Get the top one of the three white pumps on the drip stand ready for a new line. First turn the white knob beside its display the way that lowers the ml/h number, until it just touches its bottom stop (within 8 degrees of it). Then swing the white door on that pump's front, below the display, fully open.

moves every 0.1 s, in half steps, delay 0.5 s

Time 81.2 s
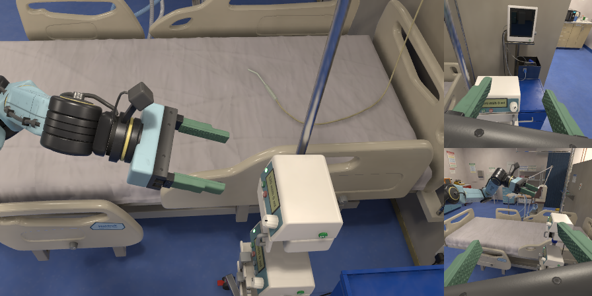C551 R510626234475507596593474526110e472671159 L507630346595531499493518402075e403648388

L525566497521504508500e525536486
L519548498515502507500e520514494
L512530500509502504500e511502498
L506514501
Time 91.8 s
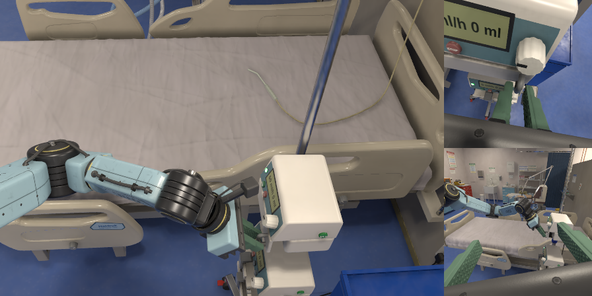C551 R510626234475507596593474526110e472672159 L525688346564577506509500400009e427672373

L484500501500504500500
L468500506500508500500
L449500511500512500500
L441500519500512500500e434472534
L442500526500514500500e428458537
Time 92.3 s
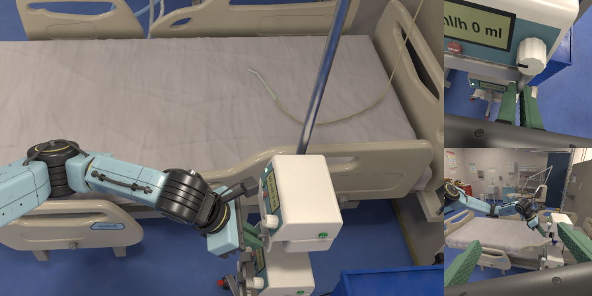C551 R510626234475507596593474526110e472672159 L525688346564577506509500400007e427672373

L447500531500514500500e428444537
L450500535500512502500e432432534
L458500537502510502500e444430528
L469500533502508500500e455438520
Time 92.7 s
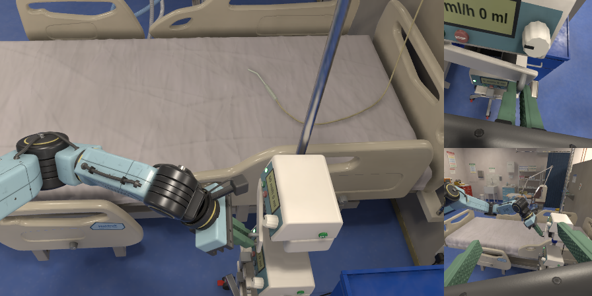C551 R510626234475507596593474526110e472672159 L519688347564577502502500400007e420669377

L483498523500504500500e471460511
L493498513e487484504
Le500496500
hold
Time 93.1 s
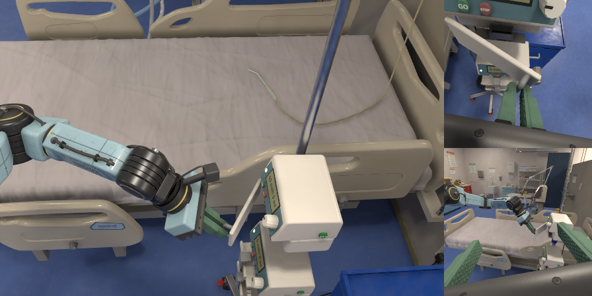C551 R510626234475507596593474526110e472671159 L507688352564577494491500400008e405658385

hold
L501498504502500500540
L501498504502500498540
L502500502500498500540
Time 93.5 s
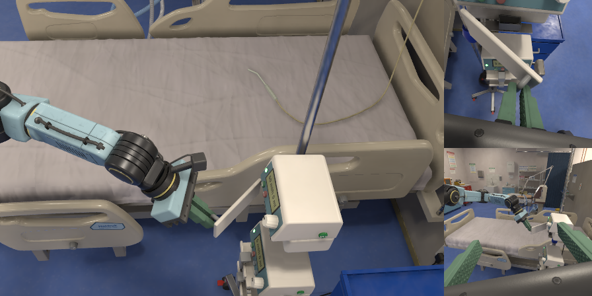C551 R510626234475507596593474526110e472671159 L502688355563577491486500401007e398649388

L500502500500498500536
L500500500500500500500
L500500500
hold
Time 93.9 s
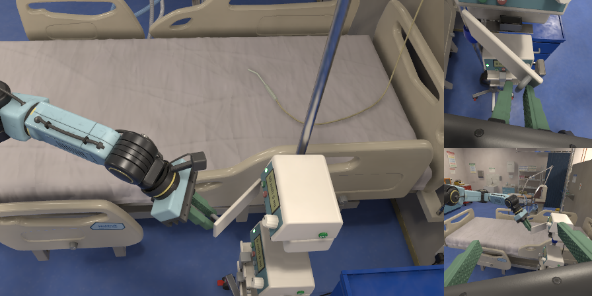C551 R510626234475507596593474526110e472671159 L503688356563577491486501401024e398649388

hold
L508500500500496500500
L521500498500492500500
L521498506500486500500
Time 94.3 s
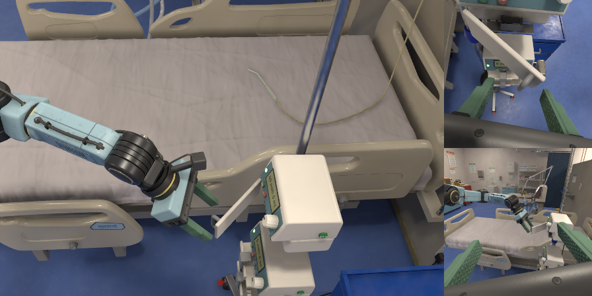C551 R510626234475507596593474526110e472671159 L503688356563577491486500401067e398649388

L504500523500480500500e502490502
L483500535500480500500e480470506
L474500540500486500500e469486502
L472500539500490500500
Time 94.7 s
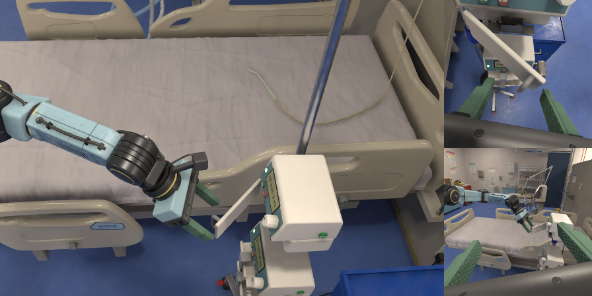C551 R510626234475507596593474526110e472671159 L504688356564577493488500401067e399649388

L469500543502488500500
L468500549502488500500
L470500549500488500500
L472502550500488500500
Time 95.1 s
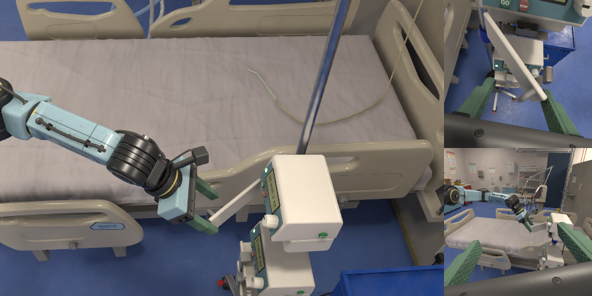C551 R510626234475507596593474526110e472671159 L503687361564577500501500400068e399648388

L479502547500488500500
L486500542500490500500
L491500537500492500500
L491500535502492502500
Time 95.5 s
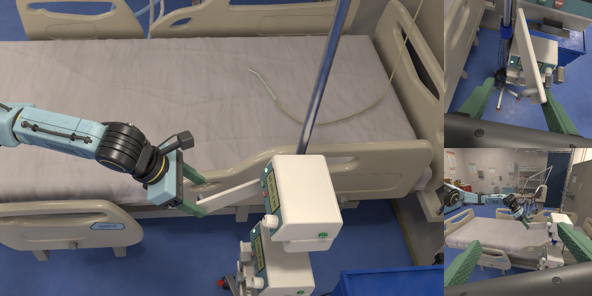C551 R510626234475507596593474526110e472671159 L497687370564577506508500400067e391655386

L494500529502492500500
L497500524500492500500
L501500518
L502500513500498500500
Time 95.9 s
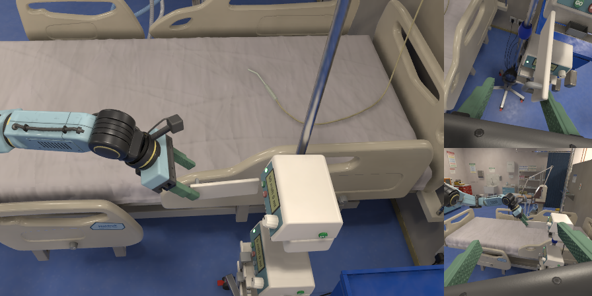C551 R510626234475507596593474526110e472671159 L493687380564576510516500401067e385661383

L500500508
hold
hold
hold
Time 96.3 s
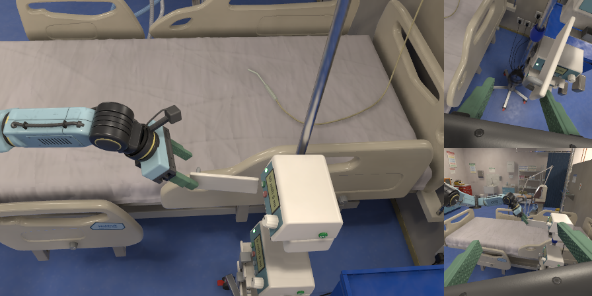C551 R510626234475507596593474526110e472671159 L491687386562577514522500402067e384662382

L485480501
L470460496
L457442492
L448436486500498500500
L452440487
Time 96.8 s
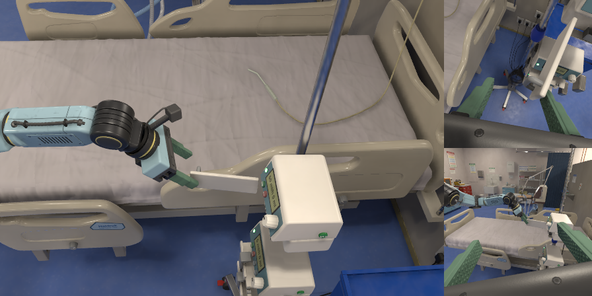C551 R510626234475507596593474526110e472671159 L492687386562577513521500402068e384662382

L459448492
L466458496
L472466497
L484480497
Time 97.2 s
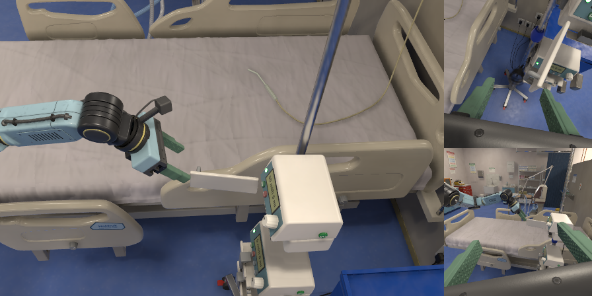C551 R510626234475507596593474526110e472671159 L486680385563577514522500402067e381663381

hold
hold
hold
hold
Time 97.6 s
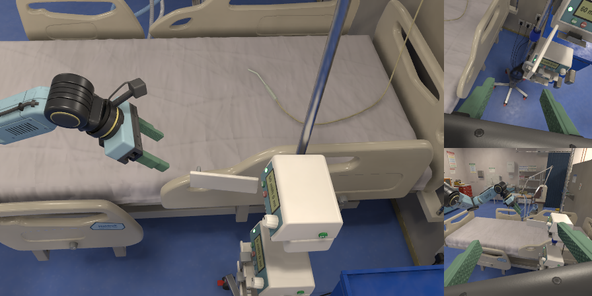C551 R510626234475507596593474526110e472671159 L476669383562577515523500403067e378665379

hold
L500500500
hold
hold
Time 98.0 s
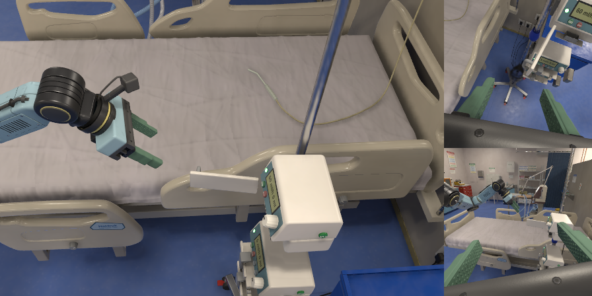C551 R510626234475507596593474526110e472671159 L474666383562577515523500403067e377665379

hold
hold
hold
hold
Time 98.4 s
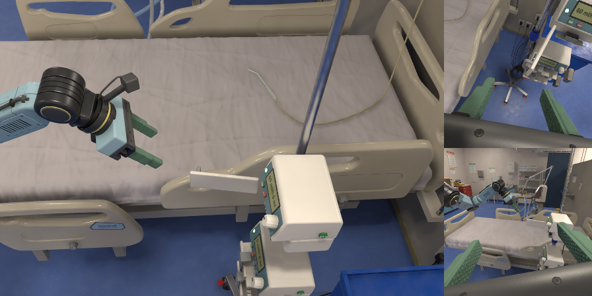C551 R510626234475507596593474526110e472671159 L474666383562577515523500403067e377665379

hold
hold
hold
hold
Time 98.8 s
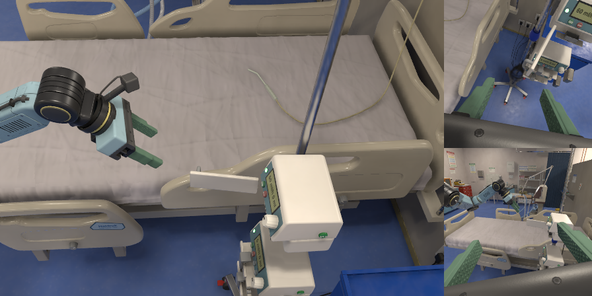C551 R510626234475507596593474526110e472671159 L474666383562577515523500403067e377665379

done
